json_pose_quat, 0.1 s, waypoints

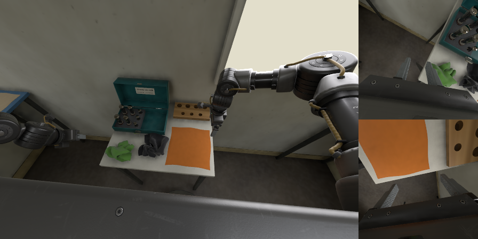R 519 -140 142, 0 0 -100, 100 -1 0, 110. L 373 528 164, 41 10 -91, 25 -97 0, 40. Base. Head 5 55. Camera 122 6 741, 57 5 -82, 9 -100 0
{"right": {"position": [0.519, -0.140, 0.142], "rotation": [0.000, -0.709, -0.705, 0.000], "gripper": 0.110}, "left": {"position": [0.373, 0.528, 0.164], "rotation": [0.026, -0.969, -0.123, -0.215], "gripper": 0.040}, "base": [0.000, 0.000, 0.000], "head": [0.086, 0.959]}

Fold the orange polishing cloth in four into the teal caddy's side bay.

{"right": {"position": [0.521, -0.140, 0.142], "rotation": [-0.001, -0.706, -0.708, -0.001], "gripper": 0.104}, "left": {"position": [0.374, 0.508, 0.164], "rotation": [0.026, -0.969, -0.121, -0.215]}, "base": [0.000, 0.000, -0.001], "head": [0.102, 0.959]}
